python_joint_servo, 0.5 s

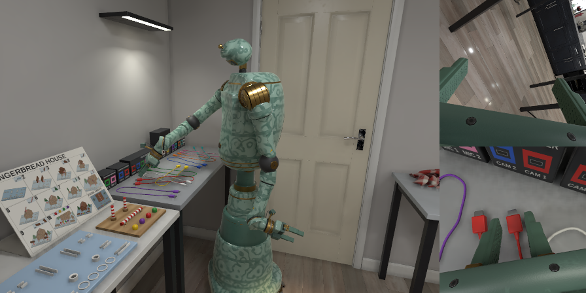R joints 48 20 -75 77 33 -66 -99, 569 -94 903, 63 7 -77, 10 -99 0, 30. L joints -17 -3 13 39 3 -105 71, -166 320 691, -90 31 -32, -2 69 72, 110. Torso joints 461. Base. Camera 401 1371 1437, -18 -95 -26, -98 18 1
right.servo_j([0.841, 0.354, -1.302, 1.343, 0.570, -1.144, -1.729])
right.gripper.move(0.030)
left.servo_j([-0.301, -0.053, 0.235, 0.685, 0.054, -1.839, 1.240])
left.gripper.move(0.110)
torso.move(0.461)
base.move(0.000, 0.000, 0.000)

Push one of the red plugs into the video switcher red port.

right.servo_j([0.830, 0.314, -1.326, 1.230, 0.519, -1.041, -1.754])
left.servo_j([-0.300, -0.053, 0.234, 0.681, 0.054, -1.838, 1.240])
